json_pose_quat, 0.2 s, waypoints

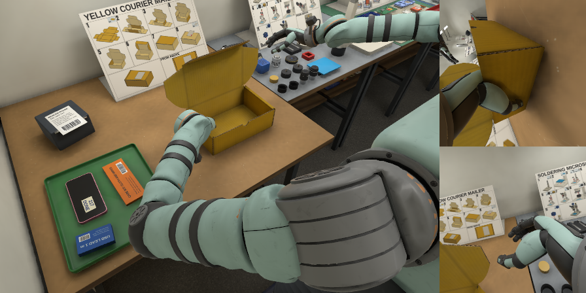R 662 -244 184, 37 76 -53, 90 -44 -1, 40, tips 12 13 104, 18 65 106, 3 66 105. L 606 91 29, 70 10 -71, -8 99 7, 5, tips 13 -31 104, 18 -49 105, 3 -49 105. Base. Camera 21 417 647, 57 -40 -72, -57 -82 0
{"right": {"position": [0.662, -0.244, 0.184], "rotation": [0.258, -0.744, -0.462, -0.408], "gripper": 0.040, "thumb": [0.012, 0.013, 0.104], "index": [0.018, 0.065, 0.106], "middle": [0.003, 0.066, 0.105]}, "left": {"position": [0.606, 0.091, 0.029], "rotation": [0.379, -0.021, 0.924, 0.048], "gripper": 0.005, "thumb": [0.013, -0.031, 0.104], "index": [0.018, -0.049, 0.105], "middle": [0.003, -0.049, 0.105]}, "base": [0.000, 0.000, 0.000]}

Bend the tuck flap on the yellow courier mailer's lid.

{"right": {"position": [0.660, -0.246, 0.185], "rotation": [0.258, -0.743, -0.462, -0.409], "gripper": 0.039, "thumb": [0.013, 0.013, 0.104], "middle": [0.003, 0.065, 0.105]}, "left": {"position": [0.605, 0.092, 0.027], "rotation": [0.383, -0.021, 0.922, 0.049], "gripper": 0.000, "thumb": [0.013, -0.038, 0.102], "index": [0.018, -0.045, 0.104], "middle": [0.003, -0.048, 0.104]}, "base": [0.027, 0.012, 0.001]}
